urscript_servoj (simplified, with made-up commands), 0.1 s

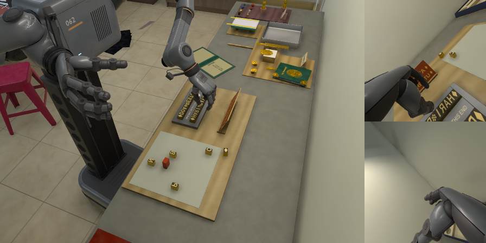R joints -38 95 63 140 -143 59 -21, 514 -279 522, 89 43 -12, 44 -90 4, 96, tips 17 -13 122, 29 106 123, 6 107 125, -18 107 121. L joints 38 70 -77 129 11 -64 88, 477 160 87, 2 2 -100, -100 3 -2, 19, tips 17 -22 124, 26 -71 125, 6 -43 75, -13 -40 66. Torso joints 712. Camera 864 -556 849, -39 56 -73, 85 53 -5
right: servoj([-0.6704, 1.6585, 1.1020, 2.4382, -2.4959, 1.0375, -0.3691])
right: rq_move(0)
right: set_thumb([0.017, -0.013, 0.122])
right: set_index([0.029, 0.106, 0.123])
right: set_middle([0.006, 0.107, 0.125])
right: set_ring([-0.018, 0.107, 0.121])
left: servoj([0.6579, 1.2177, -1.3460, 2.2596, 0.1964, -1.1232, 1.5380])
left: rq_move(205)
left: set_thumb([0.017, -0.022, 0.124])
left: set_index([0.026, -0.071, 0.125])
left: set_middle([0.006, -0.043, 0.075])
left: set_ring([-0.013, -0.040, 0.066])
set_torso([0.712])

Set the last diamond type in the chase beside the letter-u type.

right: servoj([-0.6709, 1.6571, 1.1017, 2.4385, -2.4968, 1.0357, -0.3695])
left: servoj([0.7393, 1.1254, -1.3722, 2.1686, 0.2193, -1.1005, 1.3904])
left: rq_move(206)
left: set_thumb([0.017, -0.022, 0.123])
left: set_middle([0.006, -0.043, 0.074])
